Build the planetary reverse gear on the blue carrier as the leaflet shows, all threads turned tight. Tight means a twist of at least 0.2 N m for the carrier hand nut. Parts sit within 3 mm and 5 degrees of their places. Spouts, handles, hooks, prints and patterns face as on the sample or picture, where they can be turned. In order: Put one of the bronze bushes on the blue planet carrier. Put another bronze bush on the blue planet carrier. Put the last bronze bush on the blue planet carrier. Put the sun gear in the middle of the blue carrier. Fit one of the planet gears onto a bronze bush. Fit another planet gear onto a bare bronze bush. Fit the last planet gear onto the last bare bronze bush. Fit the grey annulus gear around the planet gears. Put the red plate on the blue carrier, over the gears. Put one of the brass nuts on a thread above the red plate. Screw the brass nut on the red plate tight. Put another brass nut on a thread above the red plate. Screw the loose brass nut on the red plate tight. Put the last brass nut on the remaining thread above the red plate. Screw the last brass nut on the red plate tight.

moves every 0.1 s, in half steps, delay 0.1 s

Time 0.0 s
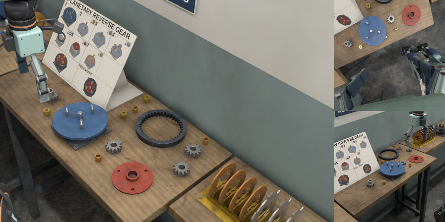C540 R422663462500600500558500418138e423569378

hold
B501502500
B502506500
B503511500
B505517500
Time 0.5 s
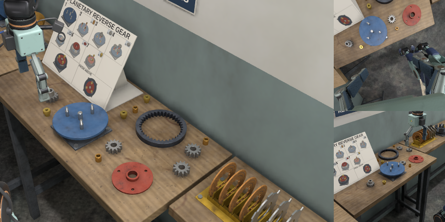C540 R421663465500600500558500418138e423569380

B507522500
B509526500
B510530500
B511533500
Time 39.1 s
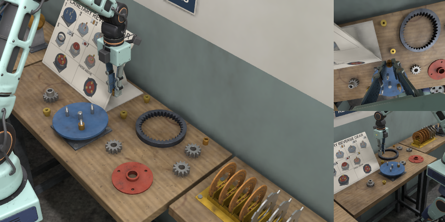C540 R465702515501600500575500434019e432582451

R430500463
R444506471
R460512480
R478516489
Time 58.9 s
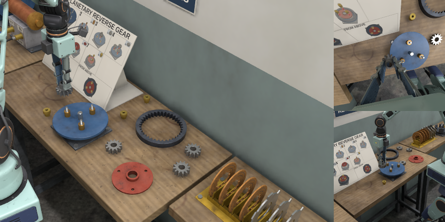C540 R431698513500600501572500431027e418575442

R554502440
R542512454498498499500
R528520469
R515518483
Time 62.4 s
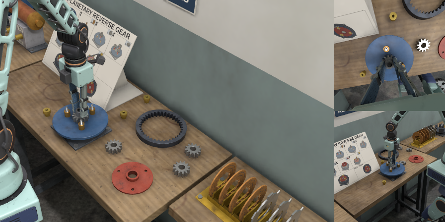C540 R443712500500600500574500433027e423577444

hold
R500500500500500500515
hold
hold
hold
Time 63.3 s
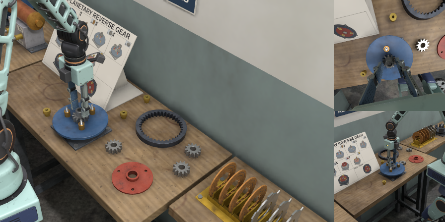C540 R444709500500600500574500433043e423575442

R546462489
R575476483500498500500
R597490480
R607500477500498500500
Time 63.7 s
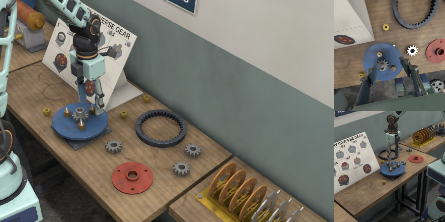C540 R459703496500600500575500433071e427574438

R606500474500498500500
R605500476500498500500
R604500477500498500500
R605502476500498500500
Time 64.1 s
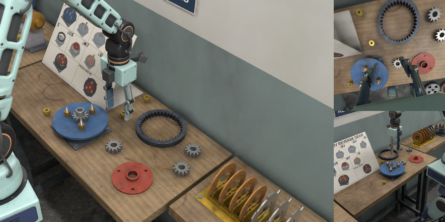C540 R482703491499600500576500435071e438578439

R604500477501498498500
R605500476500498497500
R605500476498498499500
R605500476500498500500
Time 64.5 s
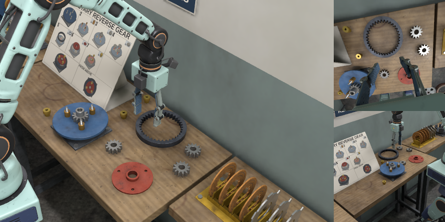C540 R505703486499600500577500436071e449583441

R605502476501498498500
R604508477
R600518479500498497500
R589536481
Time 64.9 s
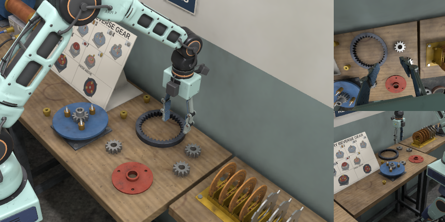C540 R528705481500600500578500437071e462592441

R566548484501498498500
R542554491501498498500
R520548497
R506536499
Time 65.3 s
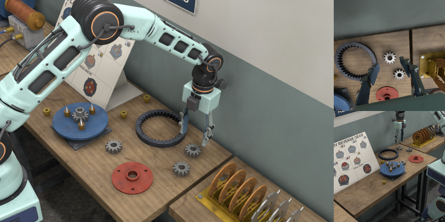C540 R538716479499600500579501438071e471602442

R500518500
R500508500
hold
hold
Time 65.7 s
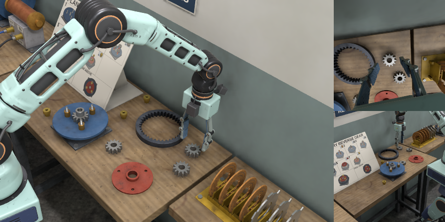C540 R538718479500600500579500438071e472603443

hold
R498508499
R498518499
R500528500
R500534500
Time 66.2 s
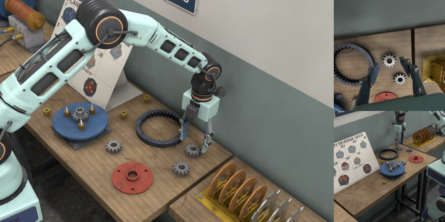C540 R538722479500600500579500438071e473604443

R500532500
R500524500
R500516500
R500510500
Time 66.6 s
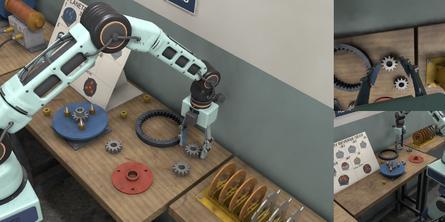C540 R538727479500600500579500438071e475607444

R500504500
hold
R499500502500500500471
hold
R500500500
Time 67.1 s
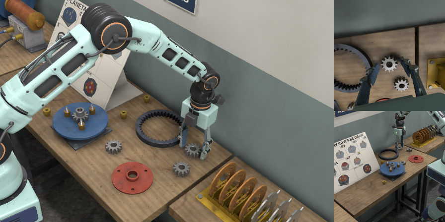C540 R538728479500600500579500438069e475607444

hold
hold
hold
R500498500
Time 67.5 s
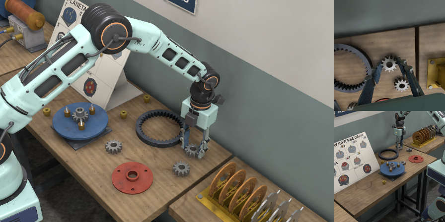C540 R538728479500600500579500438053e475607444

R500488500
R500474500
R500450500
R494428501
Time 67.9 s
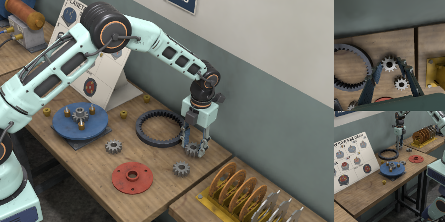C540 R538724479500600500579500438052e473604443

R477414508500502500500
R454414516500504500500
R429432525499504502500
R413456530499504502500
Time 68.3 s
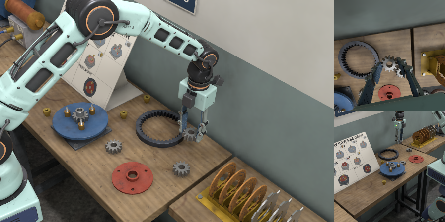C540 R531706481501600501577500437052e463593441

R402478535499504502500
R399490535500504500500
R397498536500504500500
R397498536499504502500
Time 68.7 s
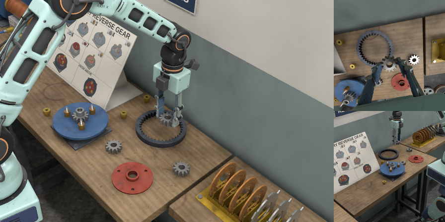C540 R507702489501600500575499434052e450584442

R397498536499506502500
R397500536
R397500536502504501500
R399498535500504503500
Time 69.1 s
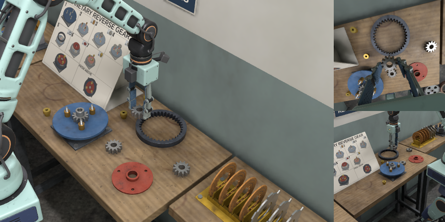C540 R487703496501600500573499432052e439580443

R398498537499506502500e451488509
R401500534e453492510
R407500531500502500500
R420498528502502501500
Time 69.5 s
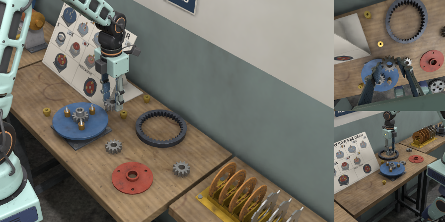C540 R462703504501600500570499429052e429578444

R439504522
R455512517
R474516508
R490514503
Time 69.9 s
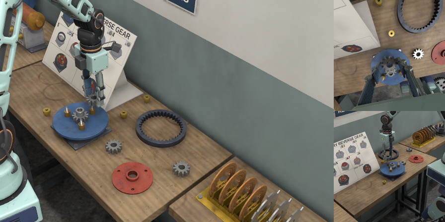C540 R452704508500600500570500429052e426578446

hold
hold
R500498500500502500500
hold
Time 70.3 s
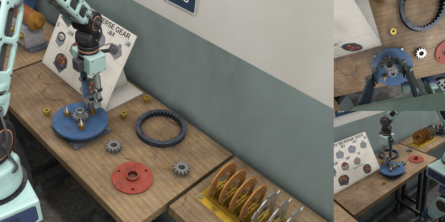C540 R452706508500600500570500428052e426578447

R500500500500500500500
hold
R500502500
R500506500500498500500
R500508500
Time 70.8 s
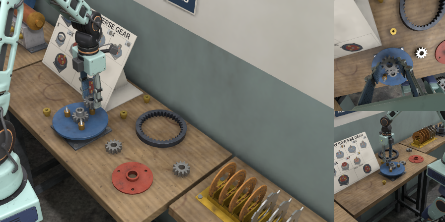C540 R452706508500600500570500428052e426579447

R501510498
R501510498
R500510500
R500508500
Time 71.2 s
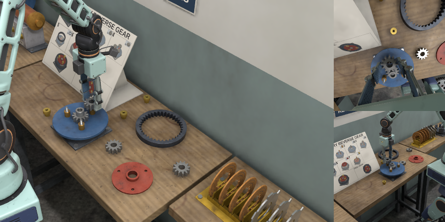C540 R452709508500600500570500429052e427580449

R500508500
R500508500
R500506500
R500504500
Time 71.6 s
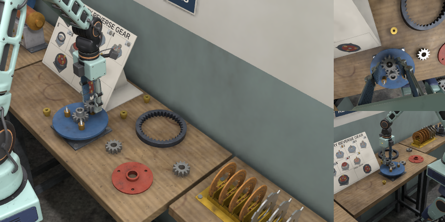C540 R452711508500600500570500429052e427580450

R500504500
R500508500
R500510500
R500508500
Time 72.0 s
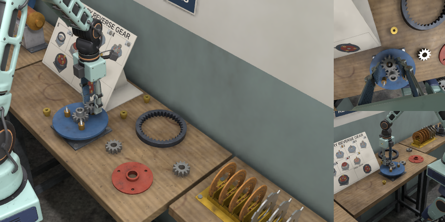C540 R452713508500600500570500429052e427581451

R500508500
R500508500
R500508500
R500508500
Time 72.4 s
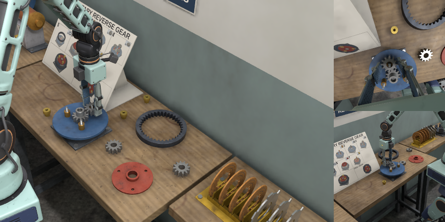C540 R452715508500600500570500429052e428582452

R500508500
R500508500
hold
R500502500
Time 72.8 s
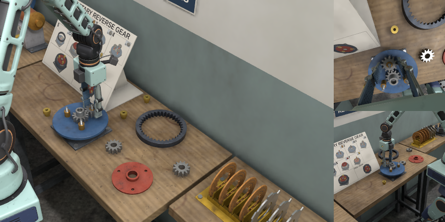C540 R452716508500600500570500429052e428583453

hold
hold
R500500500
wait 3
R500500500500500500513
hold
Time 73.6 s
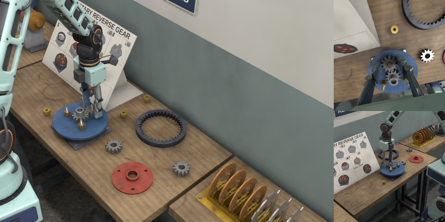C540 R452716508500600500570500429054e428583453

hold
hold
R500496500
R500486500
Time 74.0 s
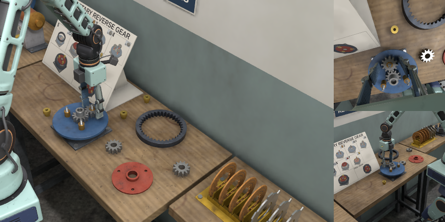C540 R452716508500600500570500429066e428582452

R501470498
R502450497
R516442489500498500506
R540454473500494500500
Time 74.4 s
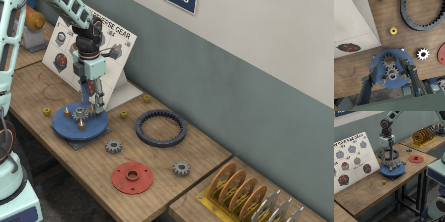C540 R454705506500600501571500430069e427578446

R566474457500488500500
R582490446500482500500
R588498441500478500500
R588500441498476499500
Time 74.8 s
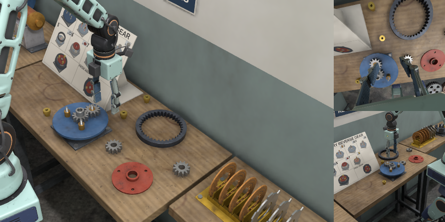C540 R470703496500600501579501439072e433576440

R590500439498476499500
R588500441500476500500
R591500441500474500500
R591500441498474499500
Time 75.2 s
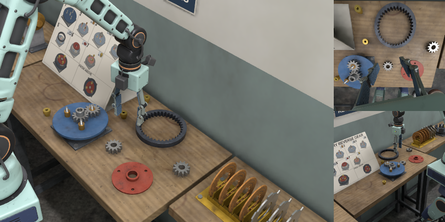C540 R492703482500600501590501457072e441577435

R590500439498476499500
R588500441498476499500
R588502441500476500500
R588508441500476500500
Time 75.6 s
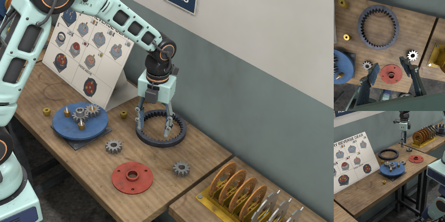C540 R510703470499600500596501472072e451580431

R586518444500476497500
R577534450500478497500
R559548461500484497500
R535554476498492499500
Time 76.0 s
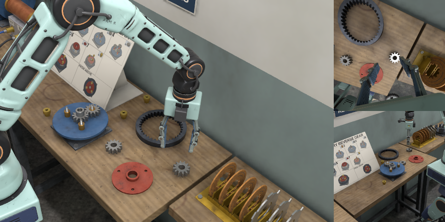C540 R526710459500600500599500487072e463587428

R517548490500496500500
R504534498501498498500
R501520498
R498508499
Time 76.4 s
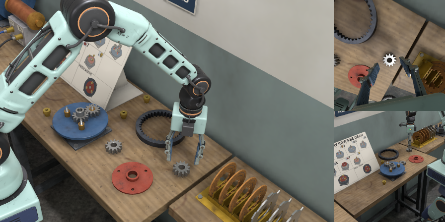C540 R528718458500600500599500489072e468591429

hold
hold
R502508501
R502518501
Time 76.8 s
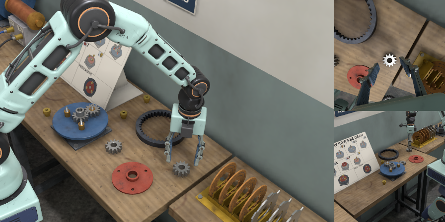C540 R528719458500600500599500489072e468591429

R502528501500502500500
R500532500
R500530500
R500526500
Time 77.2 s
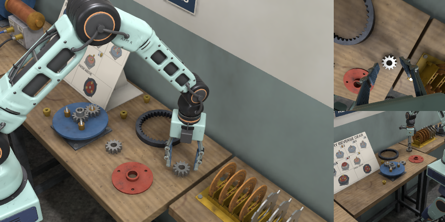C540 R528725458500600500599500488072e471594431

R500516500
R500510500
hold
hold
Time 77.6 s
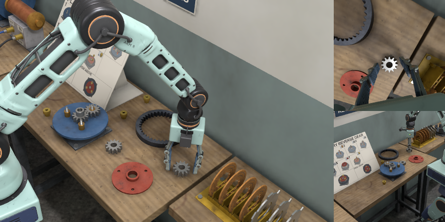C540 R528728458500600500599500488072e472596431

R500500500500500500471
hold
hold
hold
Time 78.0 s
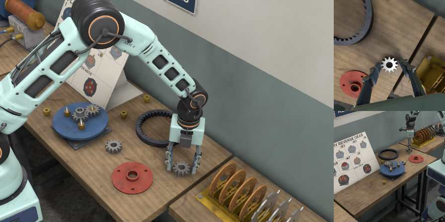C540 R528728458500600500599500488053e472596431

hold
hold
R500498500
R500488500
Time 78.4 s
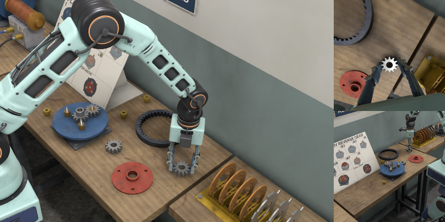C540 R528728458500600500599500488052e472596431

R500474500
R500452500
R496432502
R480416507500496500500
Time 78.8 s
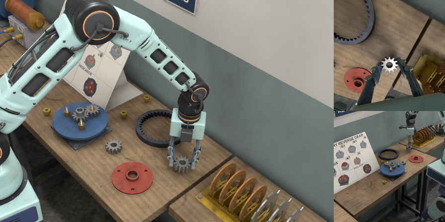C540 R528718458500600501599500488052e468591429

R459414515499492502500e439452495
R435430524499490502500e434452498
R416454533499488502500
R405476537500486500500
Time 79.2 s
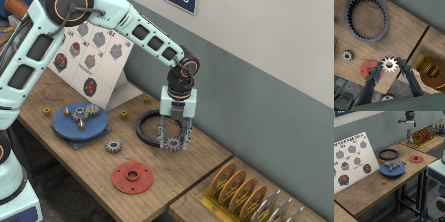C540 R515704463500600500600500496052e454580428

R401490536500486500500
R401496536499486502500
R400498538499486502500
R400500538499488502500
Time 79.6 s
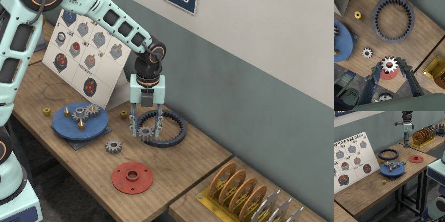C540 R493702471501600500600499506052e442575427

R400500538502488501500
R401498536502486501500
R401498536499486502500
R401500536499486502500
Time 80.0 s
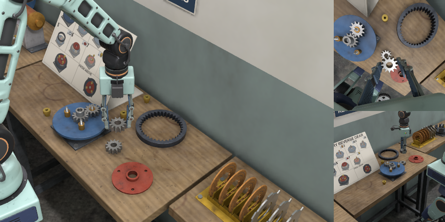C540 R471702479501600500599499516052e433572427

R404500536500488503500
R413498533502490501500
R426500530502492501500
R442506522
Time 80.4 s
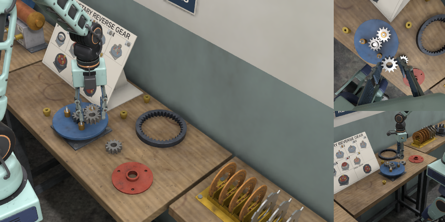C540 R452703486501600500597499524052e427571428

R457512515499498502500
R477514508
R492512504
R500508500
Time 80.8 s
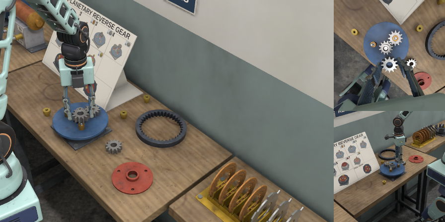C540 R446706488500600500597500525052e427572431

R500502500
hold
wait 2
R502502501
R502506501
